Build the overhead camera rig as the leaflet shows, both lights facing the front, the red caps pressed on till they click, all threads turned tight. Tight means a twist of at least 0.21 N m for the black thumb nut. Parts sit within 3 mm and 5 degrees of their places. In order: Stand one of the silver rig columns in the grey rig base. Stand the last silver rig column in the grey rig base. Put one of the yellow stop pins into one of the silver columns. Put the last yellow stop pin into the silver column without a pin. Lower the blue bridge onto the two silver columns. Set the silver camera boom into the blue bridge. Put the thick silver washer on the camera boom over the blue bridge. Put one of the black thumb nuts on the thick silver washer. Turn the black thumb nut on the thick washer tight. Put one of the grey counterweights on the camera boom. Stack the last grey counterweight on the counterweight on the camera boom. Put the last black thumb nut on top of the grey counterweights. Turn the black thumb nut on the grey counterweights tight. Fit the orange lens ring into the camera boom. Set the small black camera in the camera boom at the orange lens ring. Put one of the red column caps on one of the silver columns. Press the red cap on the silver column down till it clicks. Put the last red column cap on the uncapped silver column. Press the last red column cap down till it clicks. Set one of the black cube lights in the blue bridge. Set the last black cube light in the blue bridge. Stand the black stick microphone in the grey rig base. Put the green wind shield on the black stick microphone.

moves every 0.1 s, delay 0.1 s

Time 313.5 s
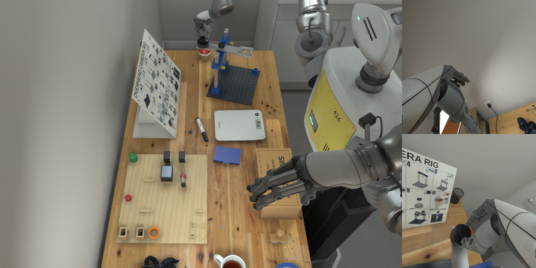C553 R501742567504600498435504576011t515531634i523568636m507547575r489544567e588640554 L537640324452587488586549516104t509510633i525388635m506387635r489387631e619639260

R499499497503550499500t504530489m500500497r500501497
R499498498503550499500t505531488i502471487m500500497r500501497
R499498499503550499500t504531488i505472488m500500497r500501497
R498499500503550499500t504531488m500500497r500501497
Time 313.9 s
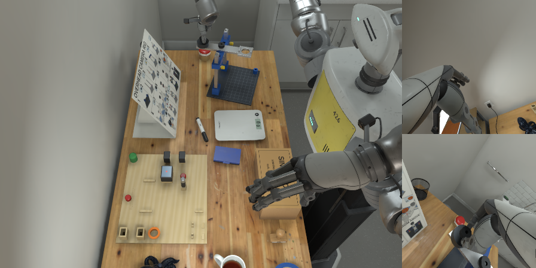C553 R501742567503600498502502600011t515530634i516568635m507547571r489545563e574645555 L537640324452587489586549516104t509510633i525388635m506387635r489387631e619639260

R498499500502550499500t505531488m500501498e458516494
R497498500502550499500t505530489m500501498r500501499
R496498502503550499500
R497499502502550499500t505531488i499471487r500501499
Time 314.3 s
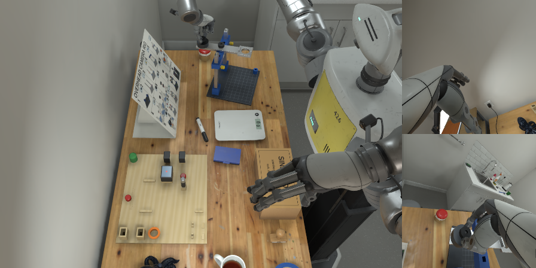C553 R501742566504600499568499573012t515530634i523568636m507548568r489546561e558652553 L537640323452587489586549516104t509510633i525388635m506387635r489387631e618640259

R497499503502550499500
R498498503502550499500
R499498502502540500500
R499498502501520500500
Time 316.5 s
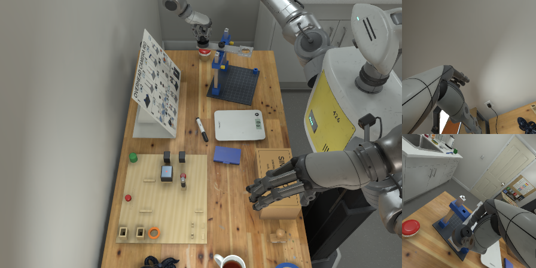C553 R500743566505600499600495501011t515531634i518569636m507548568r489546560e547661551 L537640324452587489586549516104t509510633i525388635m506387635r489387631e618640260

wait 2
Rt500499500i501500500
Rt500498500i501502500
Rt499495500i500505500m500499503r500499503
Ri499505499m500499506r500497506
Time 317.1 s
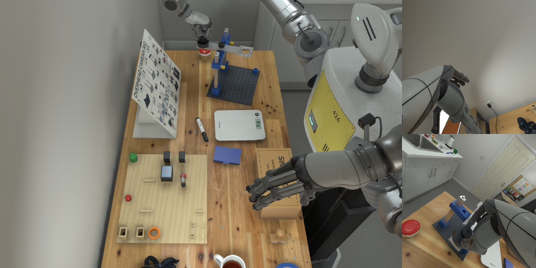C553 R500743567505600499600495501016t515529634i518573636m507548568r489546560e547661551 L537640324452587489586549516104t509510633i525388635m506387635r489387631e618640260

Rt499498500i498502499m500500506r500498508
R502499499500498500500m500500507r500498507
R501498499500482501500m500500506r500500505
R499498500499463502500m500500502r500500503
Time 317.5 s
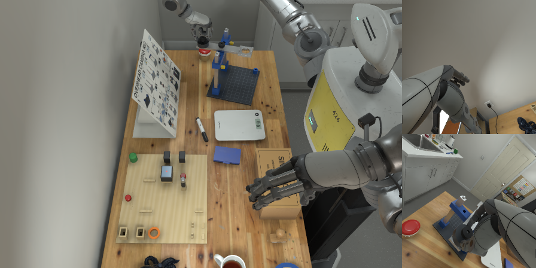C553 R500743567505600498600495502021t514525634i516576635m507547574r489544568e547661551 L537640324452587489586549516104t509510633i525388635m506387635r489387631e618640260

R500497500498453502500m500500502r500500502
R502498499498451501500m500500502
R502498498499451500500
R502498499499451501500m500500502
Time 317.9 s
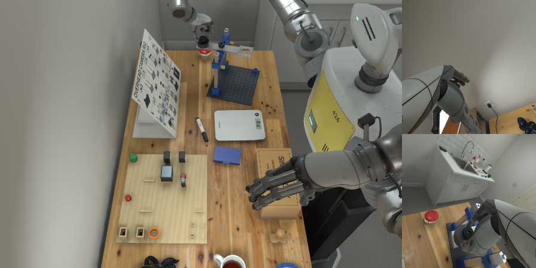C553 R500743567504600498580498560020t514525634i516576635m507547578r489543571e554655552 L537640324452587489586549516104t509510633i525388635m506387635r489387631e618640260

R502498499498451501500
R503499499498451501500
R502499500498451501500
R502498500498451501500
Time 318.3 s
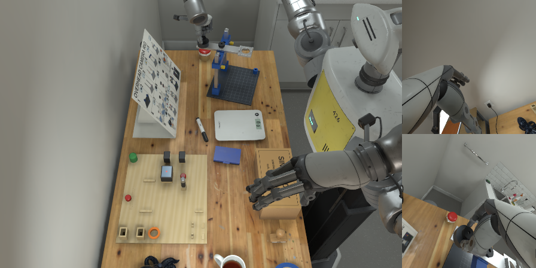C553 R500743567504600499519500598020t514525634i516576635m507547580r489543571e567649555 L537640324452587489586549516104t509510633i525388635m506387635r489387631e618640260

R502498500498451501500
R503499500497451502500e538487499
R503499500497453502500
R502499500497456502500
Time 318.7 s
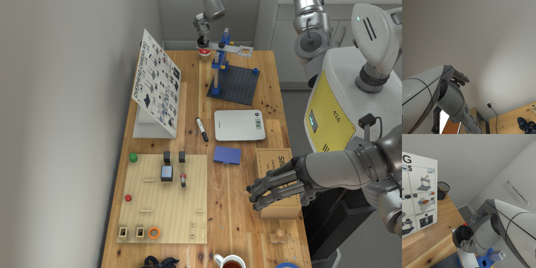C553 R500743567505600499449503586020t514525634i516576635m507547580r489543571e582642555 L537640324452587489586549516104t509510633i525388635m506387635r489387631e618640260

R502498502498469502500
R500497503499486502500
hold
R501500500499500501500
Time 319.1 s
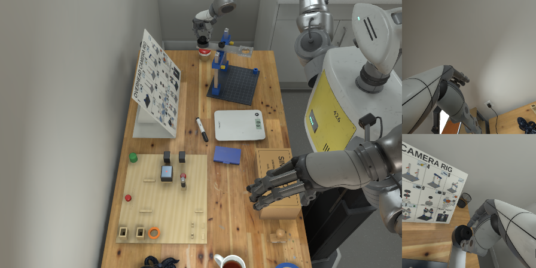C553 R500742567505600500416504554020t514525634i516576635m507547580r489543571e589639554 L537640324452587489586549516104t509510633i525388635m506387635r489387631e618640259

hold
hold
Rt500499500i500501500
Rt501503500i500497500
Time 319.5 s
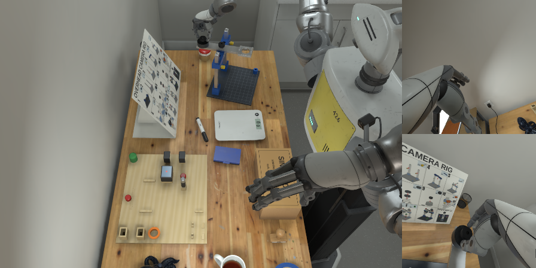C553 R500742567504600499416504554020t514525634i516576635m507547580r489543571e589639554 L537640324452587489586549516104t509510633i525388635m506387635r489387631e618640259

Rt501504500i500496500
hold
Rt500499500i500496500
Ri500496500
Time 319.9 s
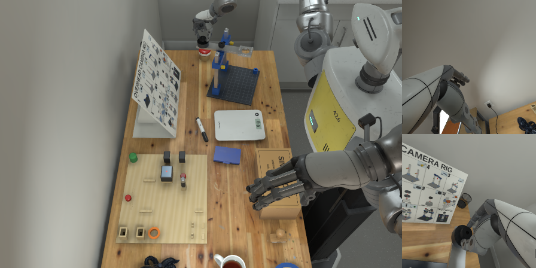C553 R500742567504600499416504554016t515527634i516573635m507547580r489543571e589639554 L537640324452587489586549516104t509510633i525388635m506387635r489387631e618640259

Ri500496500
Ri500496500
Rt500505499i500495499
Rt501515497i502486496m500500497r500500497
Rt501514497i502487496
R502499498500511499500t501514497i502487496m500500496r500500497
R502499499501528499500t501514497i502486496m500500497r500500497
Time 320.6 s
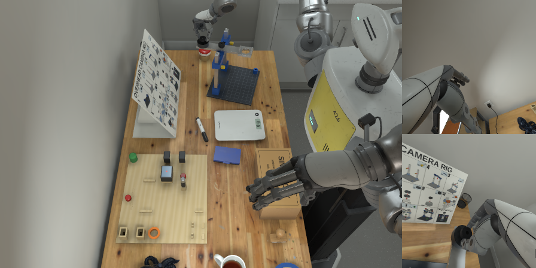C553 R500743567504600499416504554013t515528634i517569635m507547578r489543569e589639554 L537640324452587489586549516104t509510633i525388635m506387635r489387631e618640259

R501499500502541499500t501517496i502483495m500500497r500500497
R501498500503547500500t501520494i503480493m500500497r500500497
R501499500503549499500t502524493i504478492m500500497r500501497
R501499500503550499500t502527491i504476490m500500497r500501497
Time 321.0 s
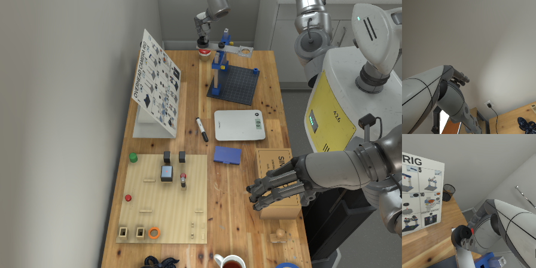C553 R500742567504600498454504589013t515528634i516568635m507547574r489543565e582642555 L537640324452587489586549516104t509510633i525388635m506387635r489387631e618640259

R501499500503550498500t503530489i505473488m500500497r500501497
R501499500503550498500t503531489m500500497
R500499500503550498500t503531489m500500497r500501498
R500498500503550499500t503531489m500501498e464516494
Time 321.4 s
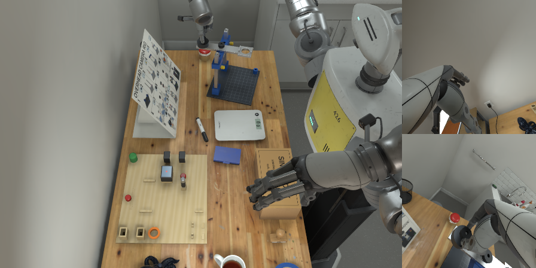C553 R501743567503600498525501597012t515529634i517567635m507547570r489545562e567649555 L537640324452587489586549516104t509510633i525388635m506387635r489387631e618640259

R500499501502550499500t503531489m500501498r500502499
R500498501502550499500t503531489m500501499
R501498501502551499500t503531489
R500499502503551499500t503530489
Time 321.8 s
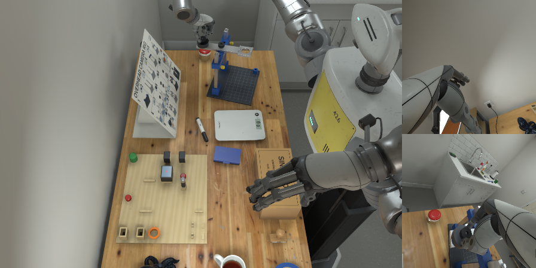C553 R501743567504600498583498555013t515529634i517567635m507548568r489547560e554655553 L537640323452587489586549516104t509510633i525388635m506387635r489387631e618640259

R500499502502542499500t503530489
R501498502501523499500t502530489
R502498502500508500500t502529490i505472488
Rt502529490
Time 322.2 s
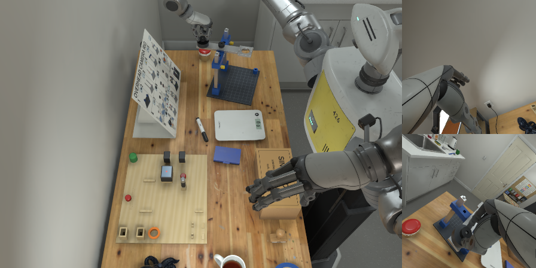C553 R500743566505600499600496502012t515530634i517568635m507548568r489547560e548661551 L537640324452587489586549516104t509510633i525388635m506387635r489387631e618640259

Rt502529490
Rt502529490
R501499500t502529490
Rt503529490
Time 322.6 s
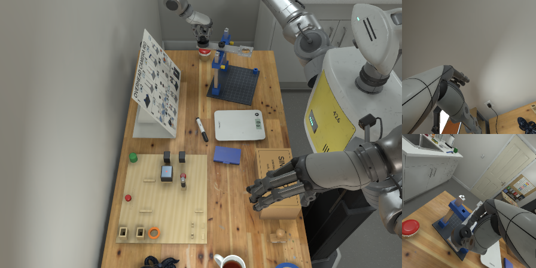C553 R501743566504600498600496501012t515530634i520568635m507548568r489547560e548661551 L537640323452587489586549516104t509510633i525388635m506387635r489387631e618640259

Rt503529490
Rt503529490
R501499499t503529490
Rt503529490
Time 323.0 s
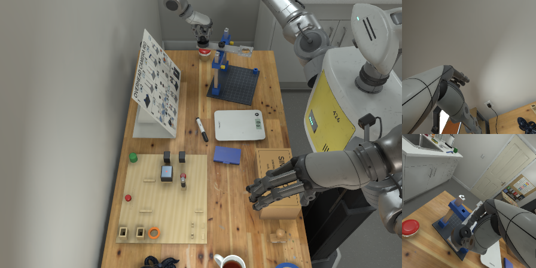C553 R501743566504600498600496501012t515530634i520568635m507548568r489547560e548661551 L537640324452587489586549516104t509510633i525388635m506387635r489387631e618640259

R501499500t504528490
Rt504528490
R501499499t504528490
Rt504529490
Rt504528490
Rt505528490
Rt504525492i501473489
Rt502512497i500488496
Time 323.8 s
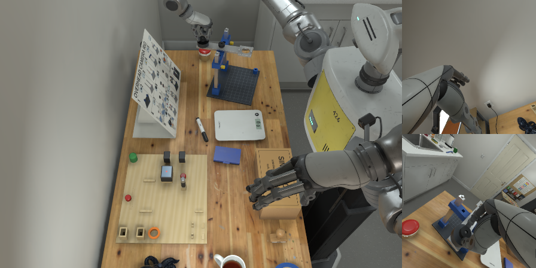C553 R501743566504600499600496501012t515530634i520568635m507548568r489547560e548661551 L537640324452587489586549516104t509510633i525388635m506387635r489387631e618640259

Rt500500499i499500500
Rt500499500i495501500
Ri499500500
Rt500499500i499500499
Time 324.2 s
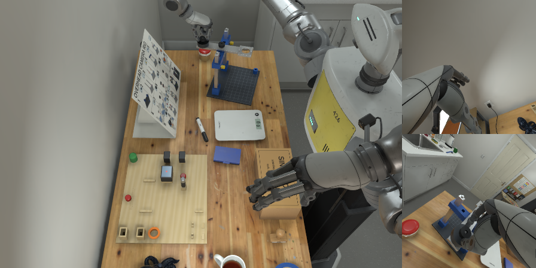C553 R501743566504600499600496501015t515528633i521570636m507548568r489547560e548661551 L537640324452587489586549516104t509510633i525388635m506387635r489387631e618640259

Rt500499500i499501500
Rt499495500i498505500m500499502r500499502
Rt499492500i498511500m500499506r500498505
Rt499491500i497512499m500499506r500497507
Ri497508500m499500507r500498507
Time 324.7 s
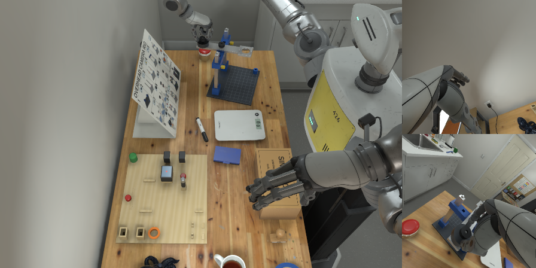C553 R500743566504600499600496501021t514524634i519575636m507547570r489546562e548661551 L537640324452587489586549516104t509510633i525388635m506387635r489387631e618640259

Rm499500506r500499506
Rm500500505
Rm500500503
Rm500500502
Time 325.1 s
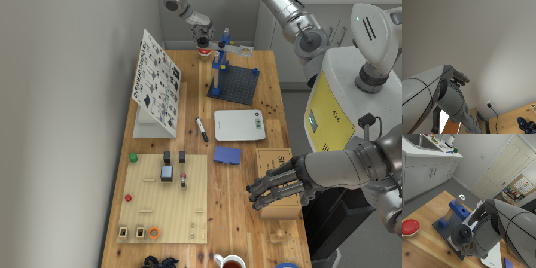C553 R500743566504600499600496501031t513518634i516583636m507547578r489543570e548661551 L537640324452587489586549516104t509510633i525388635m506387635r489387631e618640259

hold
hold
R502498503
R502497507
hold
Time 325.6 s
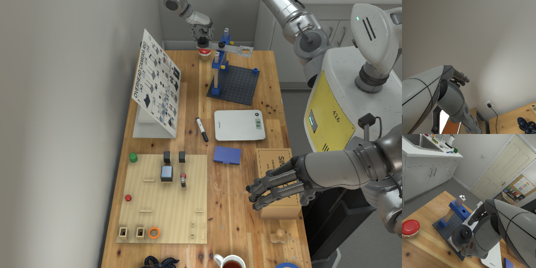C553 R501742567504600499600496501032t513518634i516583636m507547580r489544571e548661551 L537640324452587489586549516104t509510633i525388635m506387635r489387631e618640259

R501499501
hold
hold
Rt500501501i500498500
Rt501504501i500494500
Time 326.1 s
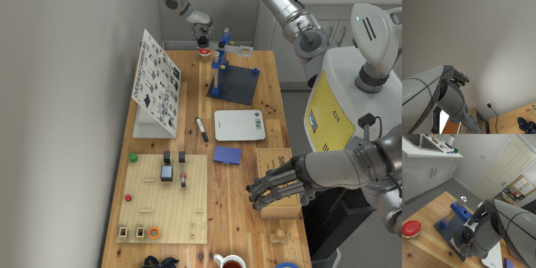C553 R500742568504600498600496501032t513518634i516583636m507547580r489544571e548661551 L537640324452587489586549516104t509510633i525388635m506387635r489387631e618640259

hold
Rt501505500i500494500
Rt501505500
Rt500506499i500493499m500500499
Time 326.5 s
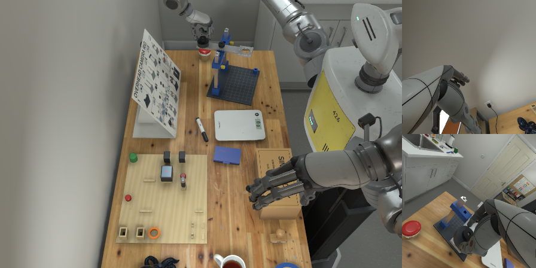C553 R500742568504600499600496501025t514522635i517578636m507547580r489544571e548661551 L537640324452587489586549516104t509510633i525388635m506387635r489387631e618640259

R502498499500497500500t500501500i499499500m500500501
R502498499500480500500t500501500m500500501
R501499499499461501500i500502500m500500501
R501498499498452501500
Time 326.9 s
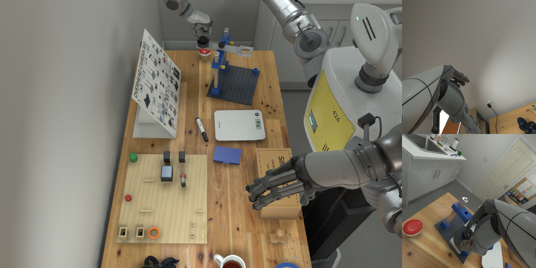C553 R501742568504600499599496512019t514525634i516575636m507547580r489544571e549660551 L537640324452587488586549516104t509510633i525388635m506387635r489387631e618640259

R502498498498450501500
R502498498499451501500
R501498499499451501500
R501498500498451500500
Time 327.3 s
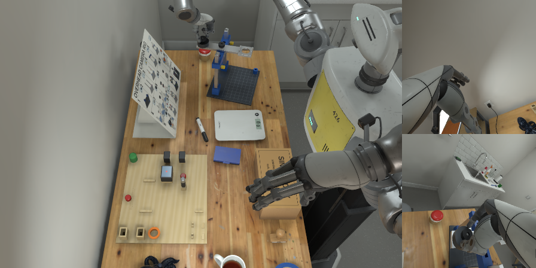C553 R501742568504600499566498575020t514525634i517575635m507547581r489544571e558653554 L537640324452587489586549516104t509510633i525388635m506387635r489387631e618640259

R502499500498450501500
R502499499498451501500
R502498499498451501500
R502498500498450501500
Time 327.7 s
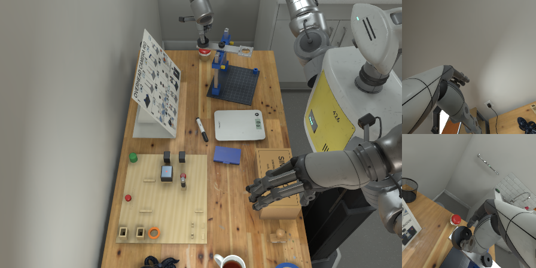C553 R500742568505600499500501600020t514525634i517575635m507547581r489544571e572646555 L537640324452587489586549516104t509510633i525388635m506387635r489387631e618640259

R502499500497451502500e536485498
R502499499497454502500
R502499499497457502500
R502498501498469502500
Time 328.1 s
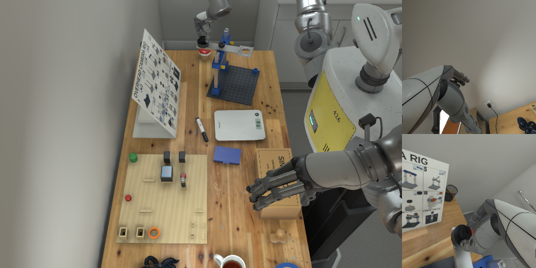C553 R501742567505600499434504575019t514526634i517575635m507547581r489544571e585640554 L537640324452587489586549516104t509510633i525388635m506387635r489387631e618640259

R500497502499486502500
hold
R501499500
hold
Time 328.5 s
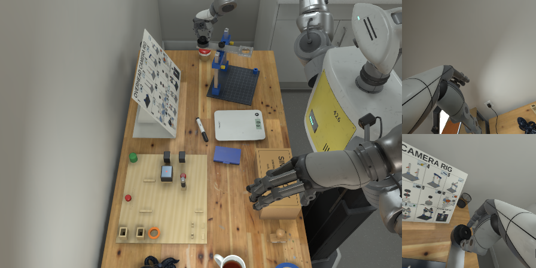C553 R500742568505600500416504553019t514526634i517575635m507547581r489544571e589638554 L537640324452587489586549516104t509510633i525388635m506387635r489387631e618640259

R501499499
R500499498
R499499498
hold
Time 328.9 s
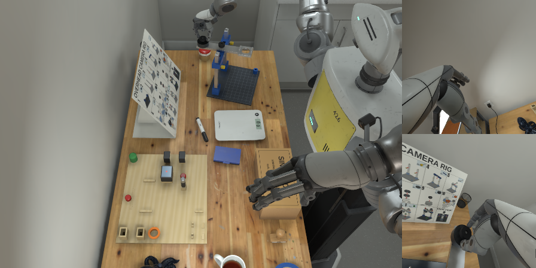C553 R500742568504600499416504554019t514526634i517575635m507547581r489544571e589638554 L537640324452587489586549516104t509510633i525388635m506387635r489387631e618640259

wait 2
Rt500502500
Rt501505500i500497500
Rt501506500i500496500
Rt500501500i499496500
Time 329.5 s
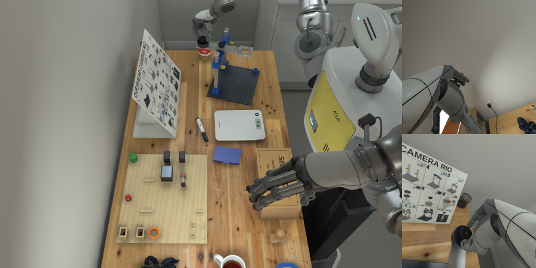C553 R500742567504600499416504554018t515527634i517575635m507547581r489544571e588638554 L537640324452587489586549516104t509510633i525388635m506387635r489387631e618640259

R501499499i499495500
Ri500495500
Ri500494500
Rt501509498i501494498m500500499
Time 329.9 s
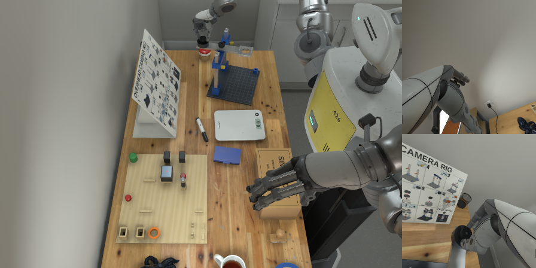C553 R500742567504600499416504554015t515527635i516571636m507547581r489544571e588638554 L537640324452587489586549516104t509510633i525388635m506387635r489387631e618640259

Rt502517496i502487496m500500497r500500497
Rt502522494i503484494m500500496
Rt502520494i503483494r500500497
R501499498500511500500t501516496i502487496m500500497r500500497
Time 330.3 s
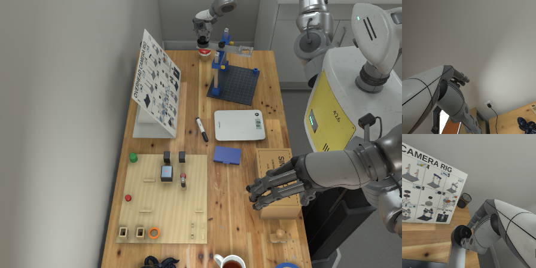C553 R500742568504600499416504554012t515530634i517569635m507547577r489544568e588638554 L537640324452587489586549516104t509510633i525388635m506387635r489387631e618640259

R501499498501528500500t501515496m500500497r500500497
R500499499502540499500t501518495i502484495m500500497r500500497
R500499499503547499500t502521494i503480493m500500497r500501497
R500499500503549499500t503525492i504478492m500500497r500501497
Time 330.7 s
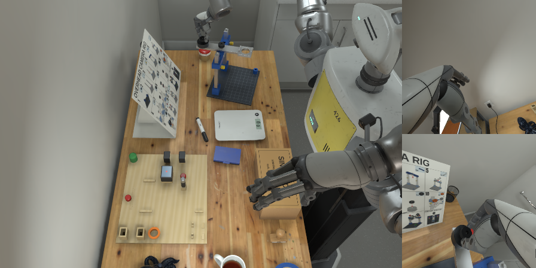C553 R500743567504600498446504584012t515530634i516569635m507547574r489544565e584640554 L537640324452587489586549516104t509510633i525388635m506387635r489387631e618640259

R500499500503550499500t503528491i505475491m500500497r500501497
R499498500503550499500t503531489i505473489m500500497
R499498500503550499500t504533488i504472488m500500497r500501498
R498499500503550499500t504533488m500501497
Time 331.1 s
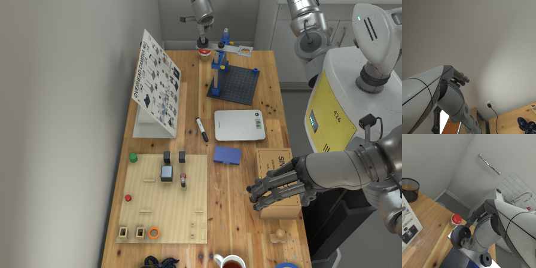C553 R501742567504600499516501599012t515529634i524567635m507547570r489545561e570647555 L537640324452587489586549516104t509510633i525388635m506387635r489387631e618640259

R497499501503550498500t504533488r500502499e463518494
R498499501502551498500t504533488m500501499
R499498501502550499500t504533488i505473489
R499499502503550499500t504533487
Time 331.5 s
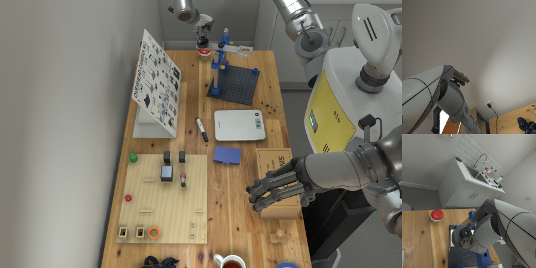C553 R500743567505600499578497562012t515530634i516568635m507548568r489547560e556655553 L537640323452587489586549516104t509510633i525388635m506387635r489387631e617640259

R499499503503550499500t504532488i505472488
R499499503502543500500t504531488i503471487
R500499504501524500500t504530489i501470487
Rt504530489
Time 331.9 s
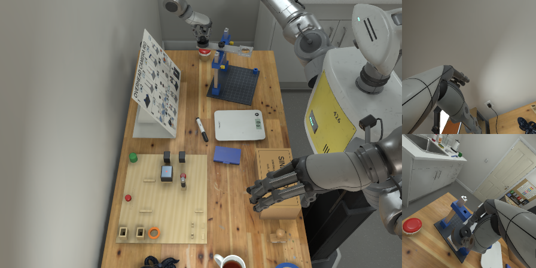C553 R500742566505600499600495503011t515532634i516569635m507548568r489547560e548662551 L537640323452587489586549516104t509510633i525388635m506387635r489387631e618640259

R501499503500501501500t505529489
Rt504530489
Rt504530489
R501500500500500500500t504530489
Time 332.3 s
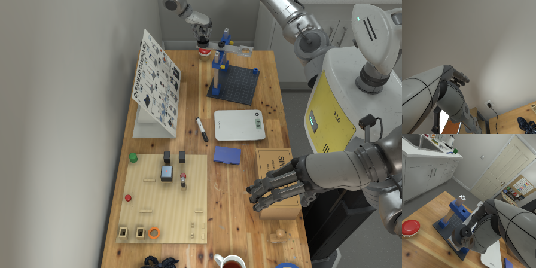C553 R500742567505600498600495501011t515532634i516569635m507548568r489547560e548662551 L537640323452587489586549516104t509510633i525388635m506387635r489387631e618640259

Rt504530489
Rt504529489
R501499501t504529489
R501499500t504529489
Rt504529489
Rt504529489
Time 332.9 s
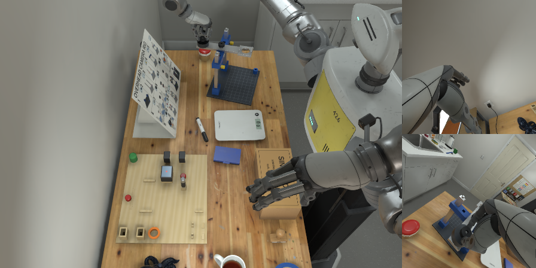C553 R500743566505600498600495501011t515532634i516569635m507548568r489547560e548662551 L537640324452587489586549516104t509510633i525388635m506387635r489387631e618640259

Rt504529489i506470487
R501499500t504529489
Rt504529489
Rt504529489
Rt504529489
Rt503527491i505473489
Rt501512497i502487496
Rt500499500i499500500
Ri500501500
hold
Rt500500499i500500499
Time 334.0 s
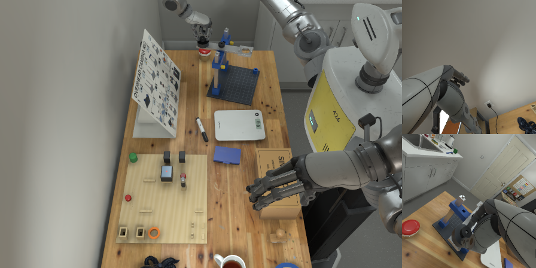C553 R500743566505600498600495501014t515530634i516571636m507548568r489547560e548662551 L537640324452587489586549516104t509510633i525388635m506387635r489387631e618640259

Rt500499500i500500499
Rt499494500i500504500m500500502r500499502
Rt498491500i500508500m500499506r500498505
Rt498490500i500512500m500499506r500499506
Rt499493500i500508500m500500507r500499506
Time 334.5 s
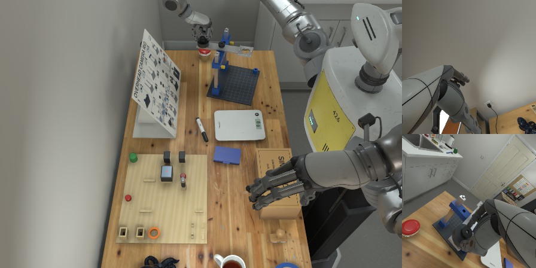C553 R500743567505600498600495501024t514523634i516578635m507547572r489545564e548662551 L537640324452587489586549516104t509510633i525388635m506387635r489387631e618640259

Rm500500506r500499505
Rm500500505r500498504
Rm500500503r500499503
Rm500500502
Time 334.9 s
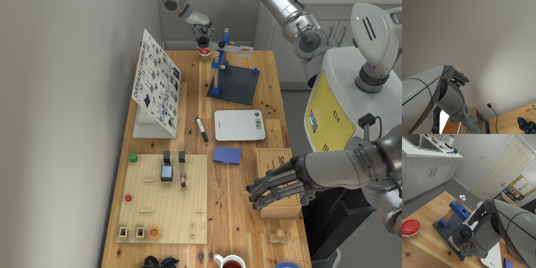C553 R500743567505600498600495501032t513518634i516584635m507547579r489544570e548662551 L537640324452587489586549516104t509510633i525388635m506387635r489387631e618640259

Rr500500501
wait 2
R502498500
R502498503
R502498503
hold
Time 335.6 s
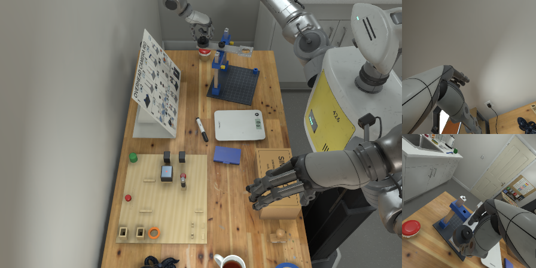C553 R500742568505600498600495501032t513518634i516584635m507547580r489544571e548662551 L537640324452587489586549516104t509510633i525388635m506387635r489387631e618640259

hold
Ri500499500
Rt500504500i500496500
Ri501495500
Rt501504500i501495500
Rt500504500i500495500
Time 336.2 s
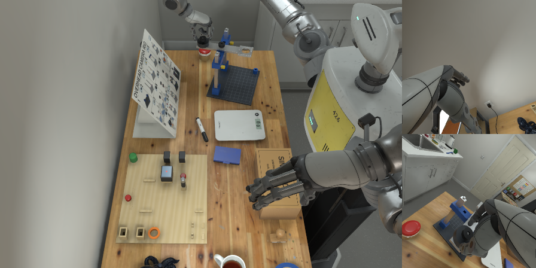C553 R500742568505600498600495501028t514520634i516581635m507547580r489544571e548662551 L537640324452587489586549516104t509510633i525388635m506387635r489387631e618640259

hold
Rt501503500
Rt500504499i500496499
Rt500499500i500499500
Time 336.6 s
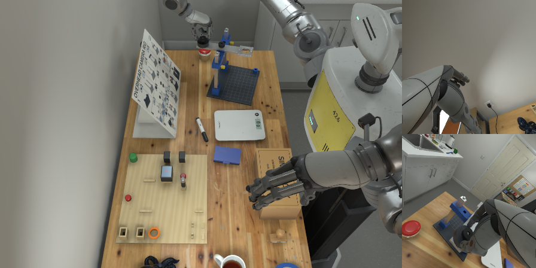C553 R500742568505600498600495501021t514524634i516576635m507547580r489544571e548662551 L537640324452587489586549516104t509510633i525388635m506387635r489387631e618640259

R502499499500487501500t500499500
R502499499499469501500t500505499i501495499m500500499r500500499
R502498499499458500500t500499500i500501500
R501498498499456500500t500500501m499500500r500500501
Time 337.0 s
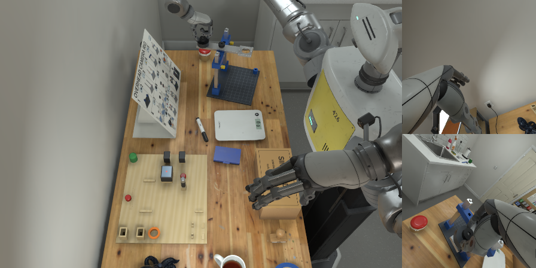C553 R500743568505600499595496530017t515527633i517573635m507547580r489544571e550660552 L537640324452587488586549516104t509510633i525388635m506387635r489387631e618640259

R501498498498455501500i499503501r500500501
R501498499498456501500m500500501
R502498499499469501500t500501500
R502498499500487500500
